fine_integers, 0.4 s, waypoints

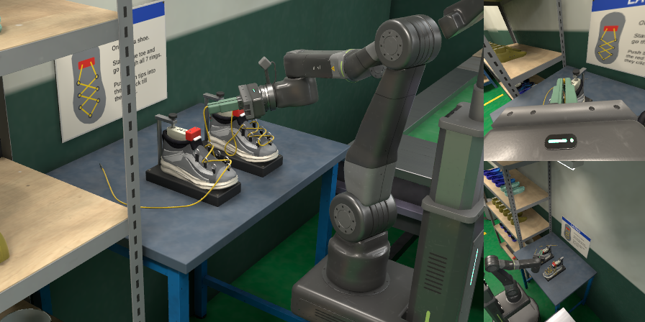R 457 61 213, 73 66 -19, 67 -74 1, 4. Base. Camera -530 1361 859, 51 -74 -44, -82 -58 3
45700,6101,21311,-19742,-7705,-16403,400,0,0,0

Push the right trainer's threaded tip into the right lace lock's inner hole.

48057,7931,20320,-18197,-7070,-17656,46,-1,-22,2
